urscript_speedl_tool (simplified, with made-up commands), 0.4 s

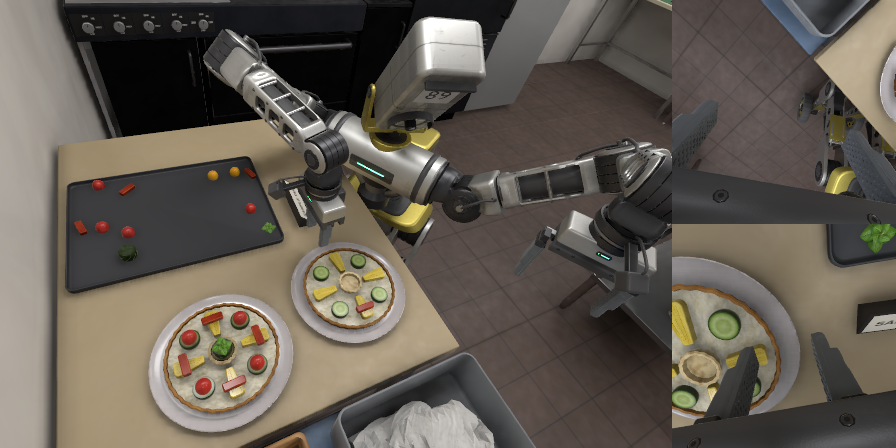R 44 588 501, 4 100 1, -47 0 88, 47. L 412 441 307, 0 100 0, -84 0 54, 110. Base. Camera 675, 10 74 66, 99 -14 0

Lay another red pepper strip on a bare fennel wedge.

right: speedl(in_tool([0.037, 0.234, 0.011, 0.00, -0.05, -0.05]), a=5)
right: rq_move(145)
left: speedl(in_tool([0.000, 0.000, 0.000, 0.00, 0.00, 0.00]), a=5)
left: rq_move(0)
set_base([0.000, 0.000, 0.000])
